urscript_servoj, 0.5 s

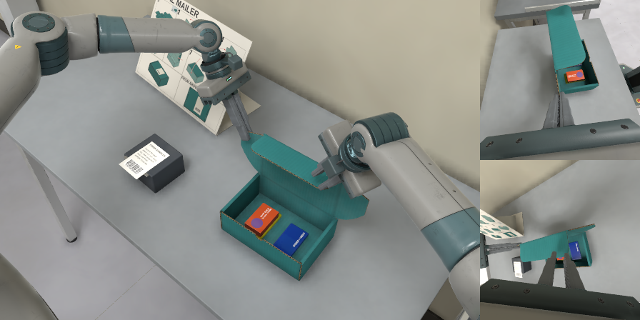R joints 94 38 -94 99 95 -60 82, 677 -91 275, 20 42 -89, -32 -83 -46, 19. L joints 90 33 -103 68 123 -64 -64, 736 159 194, -2 -50 -87, -100 0 3, 2. Torso joints 777. Base. Camera 101 -368 1038, 50 43 -75, 65 -76 -1
servoj([1.6486, 0.6589, -1.6472, 1.7234, 1.6587, -1.0541, 1.4316]) # right
rq_move(217) # right
servoj([1.5778, 0.5808, -1.7989, 1.1930, 2.1466, -1.1168, -1.1210]) # left
rq_move(251) # left
set_torso([0.777])
set_base([0.000, 0.000, 0.0000])

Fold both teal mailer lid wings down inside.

servoj([1.5460, 0.7046, -1.5314, 1.5287, 1.8302, -1.1348, 0.4067]) # right
rq_move(203) # right
servoj([1.5754, 0.5789, -1.7996, 1.1899, 2.1469, -1.1185, -1.1236]) # left
rq_move(255) # left
set_base([0.000, 0.000, 0.0001])
